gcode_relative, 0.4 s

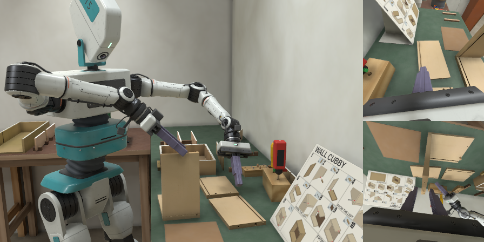R 513 -25 247, 54 49 -69, -67 75 1, 40. L 607 211 73, 43 -54 -73, -65 -74 17, 0. Base. Camera 1190 -973 577, -57 80 -20, 82 58 -2

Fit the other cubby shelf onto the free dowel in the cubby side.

T1 G91 G1 X3.8 Y13.1 Z43.5 A5.8 B1.6 C-15.3 S0.0
T2 G91 G1 X24.3 Y26.2 Z-5.7 A-5.5 B2.2 C-0.1 S0.0
